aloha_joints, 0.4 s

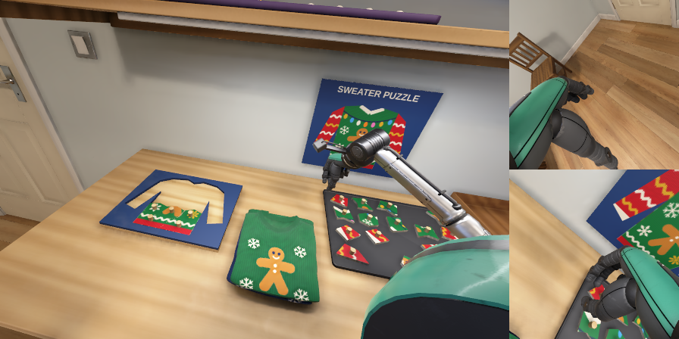R joints -16 61 37 109 44 -77 39, 430 -566 108, 2 0 -100, 77 -64 1, 22, tips 16 28 124, 24 65 126, 6 66 126, -10 40 66, -22 39 59. L joints -16 36 65 132 54 -99 8, 299 520 167, 1 -1 -100, -91 -41 0, 96, tips 15 12 123, 21 -106 124, 4 -106 125, -13 -107 122, -28 -104 102. Torso joints 225. Base. Head -34 27. Camera 141 -52 495, 66 -50 -56, -55 -83 8
[-0.281, 0.621, 1.135, 2.302, 0.938, -1.734, 0.145, 1.00, 0.015, 0.012, 0.123, 0.021, -0.106, 0.124, 0.004, -0.106, 0.125, -0.013, -0.107, 0.122, -0.028, -0.104, 0.102, -0.276, 1.059, 0.653, 1.905, 0.763, -1.352, 0.688, 0.23, 0.016, 0.028, 0.124, 0.024, 0.065, 0.126, 0.006, 0.066, 0.126, -0.010, 0.040, 0.066, -0.022, 0.039, 0.059, 0.225, 0.000, 0.000, 0.000, -0.595, 0.469]

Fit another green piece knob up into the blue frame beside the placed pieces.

[-0.280, 0.623, 1.135, 2.302, 0.938, -1.735, 0.146, 1.00, 0.015, 0.012, 0.123, 0.021, -0.106, 0.124, 0.004, -0.106, 0.125, -0.013, -0.107, 0.122, -0.028, -0.104, 0.102, -0.339, 0.990, 0.846, 1.663, 0.818, -1.260, 0.416, 0.23, 0.015, 0.028, 0.125, 0.024, 0.065, 0.126, 0.006, 0.066, 0.126, -0.010, 0.040, 0.066, -0.021, 0.040, 0.059, 0.225, 0.000, 0.000, 0.000, -0.595, 0.470]
